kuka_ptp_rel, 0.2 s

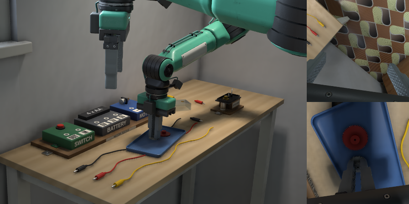R joints 43 35 -72 88 53 -78 -6, 547 -196 20, 0 0 -100, -83 55 0, 10. L joints 76 47 -73 93 81 -98 44, 632 285 334, 0 0 -100, 0 100 0, 110. Torso joints 751. Base. Camera 554 1164 572, 0 -95 -31, -100 -2 5

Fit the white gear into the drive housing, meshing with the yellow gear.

R: PTP_REL {A1 1.62, A2 1.73, A3 0.28, A4 3.84, A5 1.51, A6 -2.51, A7 1.40}
R: GRIP(0.0)
L: PTP_REL {A1 -0.03, A2 0.09, A3 0.01, A4 0.18, A5 -0.01, A6 0.03, A7 0.09}
